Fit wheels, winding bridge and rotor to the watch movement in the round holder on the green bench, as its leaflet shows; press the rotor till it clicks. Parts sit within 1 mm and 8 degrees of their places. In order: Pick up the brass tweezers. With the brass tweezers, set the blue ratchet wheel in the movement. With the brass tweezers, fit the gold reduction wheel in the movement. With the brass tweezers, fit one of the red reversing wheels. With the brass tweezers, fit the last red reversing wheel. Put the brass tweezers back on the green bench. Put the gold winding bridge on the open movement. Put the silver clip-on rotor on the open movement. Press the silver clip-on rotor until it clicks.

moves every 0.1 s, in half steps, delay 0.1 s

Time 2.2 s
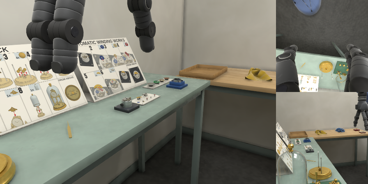C517 R491504319500600501448500414152t500408677i515590678m485590678e564393399

R502498498
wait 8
R502498498500504500500t500501500i500499500m500499500
R502498498500520500500t500509500i500491500m500491500e498502500
R502498498500540500500t500512500i500488500m500488500e505492495
R502498498500548500500t500511499i500489499m500489499
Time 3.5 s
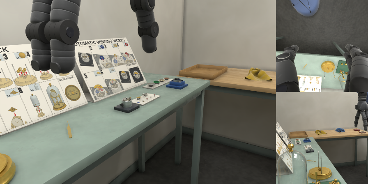C517 R491504319500600501440500420147t500414677i515584679m485584679e564393399

R502498498498546500500t500508499i500490499m500490499e495510505
R500498498498530500500t500506500i500489500m500489500
Rt500506500i500488500m500488500
Rt500506500i500488500m500488500
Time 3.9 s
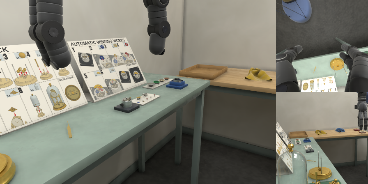C517 R491504319500600500420500439122t500425677i515570678m485570678e565393399

Rt500507500i500488500m500488500
Rt500508500i500488500m500488500
Rt500509500i500488500m500488500
R502496498t500509500i500488497m500488497
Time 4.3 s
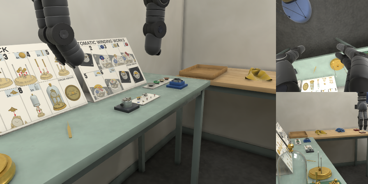C517 R491504319500600500421500439098t500434677i515555678m485555678e564393399

Rt500509500i500488492m500488492
Rt500510500i500487486m500487486
Rt500510500i500488486m500488486
Rt500511495i500489490m500489490
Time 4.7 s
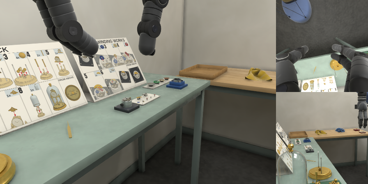C517 R491504319500600500421500439069t500446677i515537667m485537667e565393399

R502498498t500512489i500490495m500490495
Rt500512485i500491499m500491499
Rt500512487i500489500m500489500
Rt500509492i500495500m500495500 B501505496
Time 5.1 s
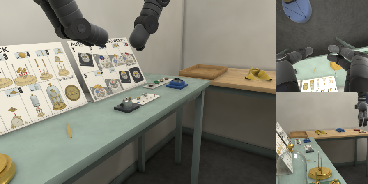C517 R491504319500600500421500439037t500464662i515524660m485524660e565393399

Rt500507497i500495500m500495500 B504517487
Rt500505500 B508530477
R495502491t500505500 B512542468
Rt500508500 B514551462
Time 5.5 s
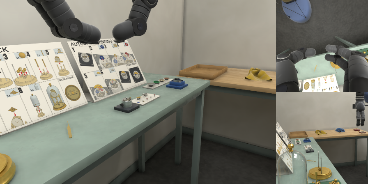C517 R485503321500600500418499443026t500471659i515519660m485519660e563393397

B516557457
Rt500506500 B517559454
Rt500500499i500499499m500499499 B517558455
Rt500501500i500499500m500499500 B516554459
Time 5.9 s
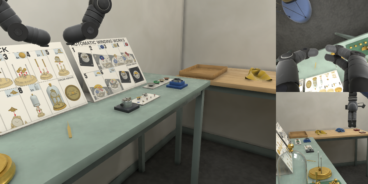C517 R467504328500600500411500455017t500479659i515519660m485519660e555393393

Rt500501500i500499500m500499500 B513547465
Ri500501500m500501500 B510537473
Ri500501500m500501500 B506524483
hold
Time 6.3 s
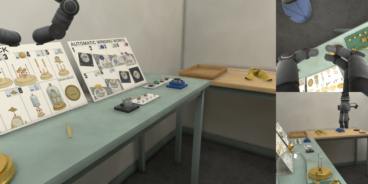C517 R457504333500600500407500463016t500479659i515518660m485518660e550393391

hold
hold
hold
hold
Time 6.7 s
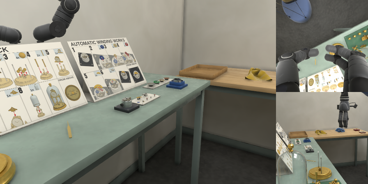C517 R457504334500600500407500463017t500479659i515519660m485519660e550393390

R492516529
R488530565
R486540589
R486542593e504528537
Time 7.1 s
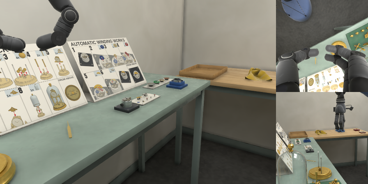C517 R455508342500600500407500463017t500479659i515519660m485519660e550396394

R484544593e503528533
R484542591e503528531
R484546589
R484546591
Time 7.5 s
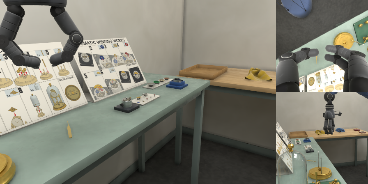C517 R451518363500600499407500463017t500479659i515519660m485519660e551401401

R484550591
R482552590e493538521
R482552588
R483552584
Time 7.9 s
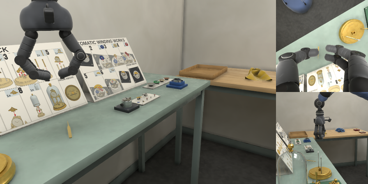C517 R447529383500600499407500463017t500479659i515519660m485519660e551409407

R485556583
R486562579
R489576561e480556509
R492588537
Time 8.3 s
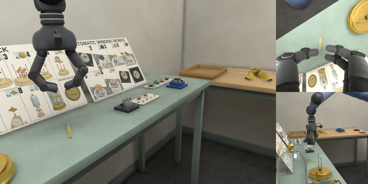C517 R444542401501600499407500463017t500479659i515519660m485519660e549419412

R496586514
R500572500
R501540494
hold
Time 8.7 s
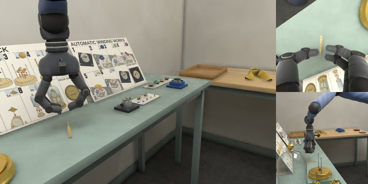C517 R443560404500600500407500463017t500479659i515519660m485519660e546431414

R501496496
hold
hold
hold
hold
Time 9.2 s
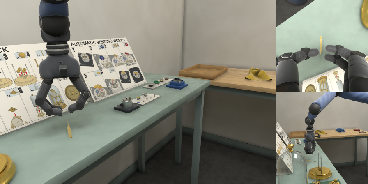C517 R443560404500600500407500463017t500479659i515519660m485519660e546431414

hold
hold
hold
R498496498
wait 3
R502530500500502498500
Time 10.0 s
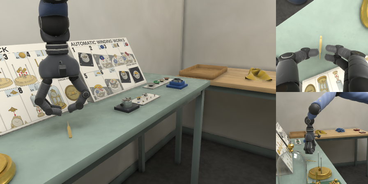C517 R443560404500600500407500463017t500479659i515519660m485519660e546431414

R501562506e483546495
R501574506
R501560508502500500500
R501544504
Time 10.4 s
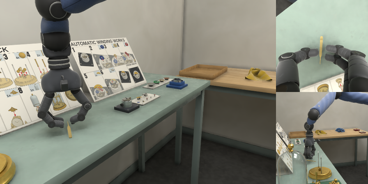C517 R443572406501600500407501464017t500479659i515519660m485519660e544438414

R502530500
R502514500
hold
hold
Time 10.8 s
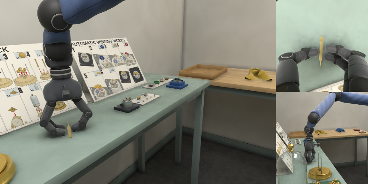C517 R443577406501600500407501464017t500480658i515519660m485519660e543443414

hold
Rt500505500i500495500m500496500
hold
Ri500495500m500496500
Rt500503500i500495500m500496500
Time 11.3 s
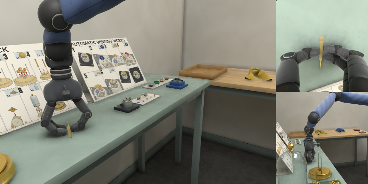C517 R443577407501600500407501464008t500484658i515514660m485515659e543443414

Rt500503500i500495500m500496500
Rt500503500i500495500m500496500
Rt500504500i500496500m500496500
Rt500499500i500501500m500496501
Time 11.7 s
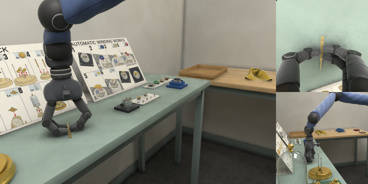C517 R443577407501600500407501464002t500486659i515511660m485511660e543443414

Rt500501499i500499499m500500499
Rm500500499
Rt500503498i500498499m500500499
Rt500502499m500499500
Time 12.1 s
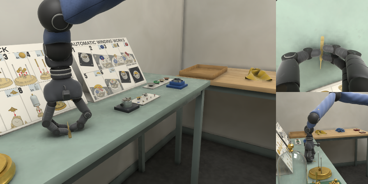C517 R443577407501600500407501464003t500486658i515511660m485511659e543443414

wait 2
R516500500
R536500505
R555500510e531490535
R567500514e542484543
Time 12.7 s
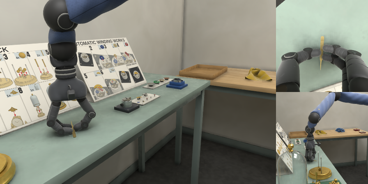C517 R449577408500600501407501464003t500486658i515511660m485511660e547441419

R575500515e547486548
R575498515e551488548
R575498515e552490546
R575498515e548492542
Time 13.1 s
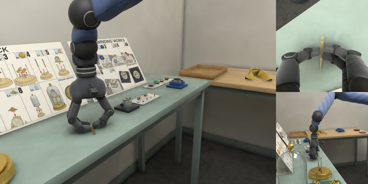C517 R465577412500600501407500464003t500486658i515511660m485511660e559436430

R575498515e549492540
R571498515e547490536
R559498511
R545498507
